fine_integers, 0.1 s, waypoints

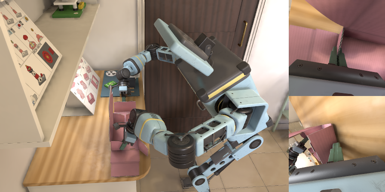R 509 -206 31, 11 72 -69, -11 -68 -73, 0. L 564 99 26, 42 -4 -91, -15 -99 -2, 3. Base. Camera 631 908 915, -18 -79 -58, -98 22 0
50895,-20581,3145,-23215,1899,-762,0,56388,9862,2622,30496,-2451,6723,284,0,0,0

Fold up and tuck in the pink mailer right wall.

51040,-19911,4232,-23381,1891,-798,18,56339,9851,1942,30800,-2571,6479,339,-4,10,-2
